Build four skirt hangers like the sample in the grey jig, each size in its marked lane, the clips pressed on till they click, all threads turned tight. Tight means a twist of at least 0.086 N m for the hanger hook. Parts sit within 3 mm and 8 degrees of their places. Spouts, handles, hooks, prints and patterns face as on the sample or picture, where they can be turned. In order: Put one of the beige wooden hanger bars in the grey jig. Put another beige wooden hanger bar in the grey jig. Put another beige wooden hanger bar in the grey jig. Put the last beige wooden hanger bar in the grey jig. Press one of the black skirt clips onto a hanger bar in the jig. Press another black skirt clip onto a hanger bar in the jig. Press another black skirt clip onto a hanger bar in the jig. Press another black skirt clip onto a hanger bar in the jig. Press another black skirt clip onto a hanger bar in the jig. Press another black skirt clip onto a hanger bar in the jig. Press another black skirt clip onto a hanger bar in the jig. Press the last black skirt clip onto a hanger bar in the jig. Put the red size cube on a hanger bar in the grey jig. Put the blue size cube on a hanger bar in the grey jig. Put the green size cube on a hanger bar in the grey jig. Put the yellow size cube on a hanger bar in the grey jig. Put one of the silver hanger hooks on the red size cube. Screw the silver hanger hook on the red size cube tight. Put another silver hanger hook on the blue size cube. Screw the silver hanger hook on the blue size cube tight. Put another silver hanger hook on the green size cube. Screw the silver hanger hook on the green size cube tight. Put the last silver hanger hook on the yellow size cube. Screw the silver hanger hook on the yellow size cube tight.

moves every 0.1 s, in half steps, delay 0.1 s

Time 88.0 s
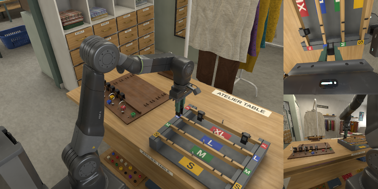C537 R541673446500600500428500430021e465579409

R582494434500498498500
R582492434
R582492434500498500500
R580494434500498500500
R580494434498498498500
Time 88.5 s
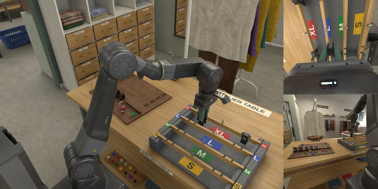C537 R562672430500600501429500429021e477583407

R580492434498498498500
R578496436
R572504440500498500500
R562510448
R548518460500498498500
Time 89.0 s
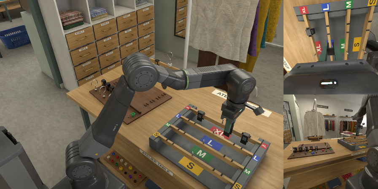C537 R584671412499600500431500428021e494593403

R532524472
R518526486
R506522494
hold
hold
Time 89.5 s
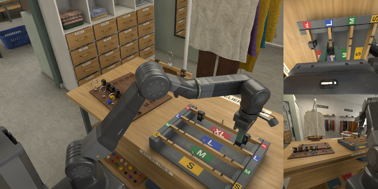C537 R593678405500600500431500427021e502599401

R496498500
hold
hold
R498498500
hold
R496498502
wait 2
